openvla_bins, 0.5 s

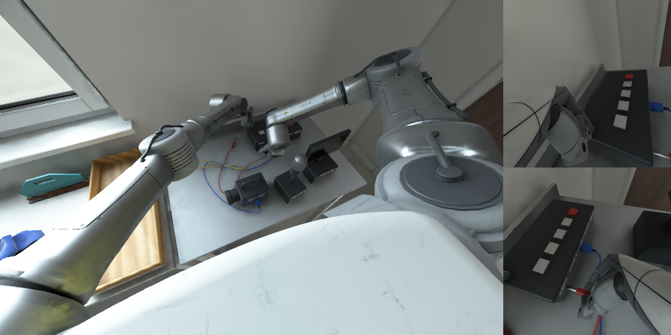R 64 -75 820, -57 21 79, 81 1 58, 0, tips 18 40 122, 19 64 124, 7 49 67, -11 47 60. L -3 -212 851, 26 57 78, -41 79 -44, 0, tips 22 -47 87, 19 -49 133, 7 -47 80, -11 -43 72. Base. Head -23 58. Camera 696, 0 -53 -85

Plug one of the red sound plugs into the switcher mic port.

124 120 134 128 128 128 0 128 128 128 128 128 128 128 128 128 128 128 128 128 128 127 128 128 128 0 128 128 128 127 126 128 128 128 128 128 128 128 128 128 128 128 128
